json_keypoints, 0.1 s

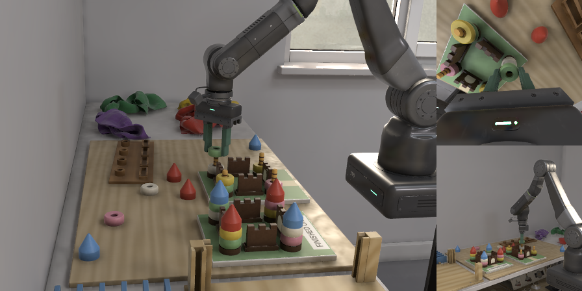R 555 -61 918, 0 0 -100, 71 -70 0, 41. Base. Camera 796 1190 1339, -18 -93 -31, -98 18 4
{"arm": {"points": [555.0, -61.6, 1038.4, 533.4, -39.7, 918.5, 576.7, -82.6, 918.3]}, "base": [0.0, 0.0, 0.000]}

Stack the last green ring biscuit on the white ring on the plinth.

{"arm": {"points": [554.8, -61.9, 1018.6, 533.8, -40.6, 898.6, 575.9, -82.3, 898.5]}}
